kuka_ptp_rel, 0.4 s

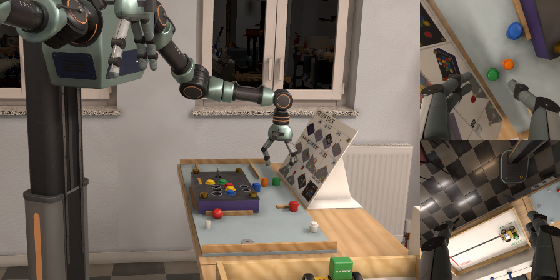R joints 28 98 125 -67 109 127, 331 -400 534, 0 0 -100, 0 100 0, 126, tips 0 -75 146, 12 74 147, -12 74 147. L joints 12 45 65 44 -84 -24, 439 577 98, 0 0 -100, -99 11 0, 63, tips 0 41 145, 12 -39 146, -12 -39 147. Torso joints 906. Base. Camera 802 -1376 649, -30 93 -23, 95 31 2

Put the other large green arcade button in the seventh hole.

R: PTP_REL {A1 0.44, A2 -1.11, A3 -0.16, A4 -0.54, A5 1.00, A6 0.22}
L: PTP_REL {A1 -0.27, A2 -0.48, A3 -2.14, A4 -0.21, A5 1.95, A6 -1.33}
L: GRIP(63.1)
